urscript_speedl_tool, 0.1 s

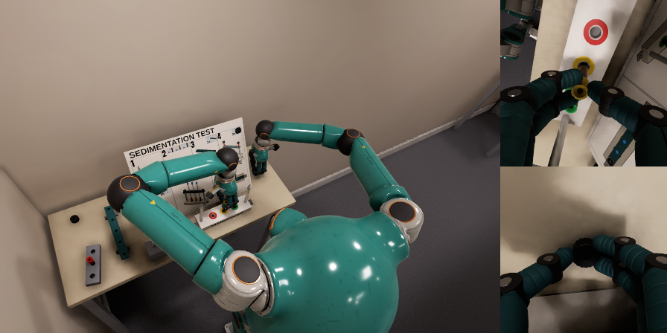R 168 1018 770, 0 100 0, 42 0 -91, 17, tips 0 -17 145, 12 16 146, -12 17 147. L 44 947 555, 5 100 -3, -71 6 70, 5, tips 0 11 144, 12 -9 146, -12 -12 146. Base. Camera 1888, 11 79 60, 99 -14 0

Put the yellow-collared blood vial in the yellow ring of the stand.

speedl(in_tool([0.000, 0.000, 0.000, 0.00, 0.00, 0.00]), a=5) # right
rq_move(251) # right
set_thumb([0.000, 0.000, 0.000]) # right
set_index([0.000, 0.000, 0.000]) # right
set_middle([0.000, 0.000, 0.000]) # right
speedl(in_tool([0.003, 0.005, 0.077, 0.00, 0.00, 0.00]), a=5) # left
rq_move(255) # left
set_thumb([0.000, 0.000, 0.000]) # left
set_index([0.000, 0.000, 0.000]) # left
set_middle([0.000, 0.000, 0.000]) # left
set_base([0.000, 0.000, 0.00])
